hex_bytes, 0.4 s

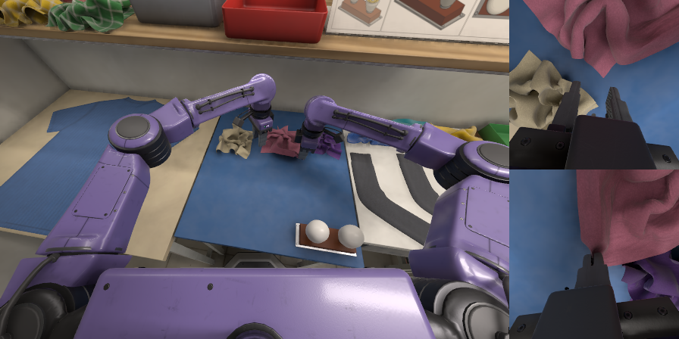R 186 527 404, 0 100 0, 21 0 98, 2. L 18 497 460, 0 100 0, 43 0 -90, 37. Base. Head 0 57. Camera 565, 0 84 54, 100 0 0

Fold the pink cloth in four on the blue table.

78E7B37F37F88057E6F3F84B7F983A7F3815AE7AD5800800800800800
